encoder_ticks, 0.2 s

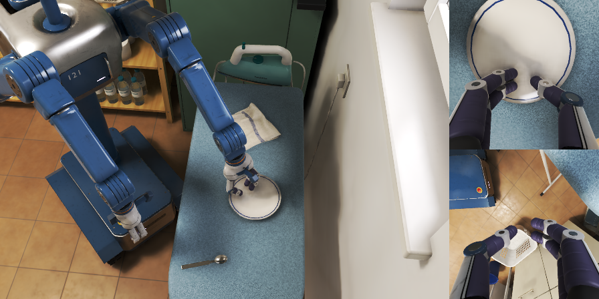R joints 133 -10 79 9 -53 3, 617 -151 933, 0 0 -100, 100 0 0, 20, tips 0 -19 145, 12 18 146, -12 18 147. L joints 122 -7 66 -4 -44 97, 704 189 902, 19 9 -98, -2 -100 -10, 19, tips 0 18 145, 12 -18 147, -12 -18 147. Torso joints 688. Camera 1171 -270 2063, -44 36 -82, 64 77 0
3559,1929,2949,2148,1451,2077,20,0,-19,145,12,18,146,-12,18,147,3438,1970,2797,2001,1542,3154,19,0,18,145,12,-18,147,-12,-18,147,688

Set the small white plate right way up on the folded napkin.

3558,1929,2946,2147,1449,2078,21,0,-20,145,12,18,146,-12,18,146,3486,1961,2905,2013,1592,3151,22,0,21,147,12,-19,146,-12,-18,146,687
